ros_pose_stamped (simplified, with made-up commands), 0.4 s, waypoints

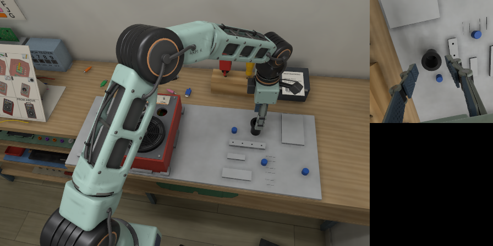R 509 -344 107, 0 0 -100, -100 -5 0, 60. Base. Camera -47 -259 862, 55 17 -82, 17 -98 -9
pose: {position: {x: 0.5094, y: -0.3445, z: 0.1067}, orientation: {x: 0.724, y: -0.689, z: 0.002, w: 0.000}}
gripper: {position: 0.0599}
base: {forward: 0.0000, left: 0.0000, turn_left: 0.000}

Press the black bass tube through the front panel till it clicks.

pose: {position: {x: 0.5096, y: -0.3443, z: 0.0860}, orientation: {x: 0.761, y: -0.649, z: 0.001, w: 0.000}}
base: {forward: 0.0001, left: 0.0001, turn_left: 0.000}
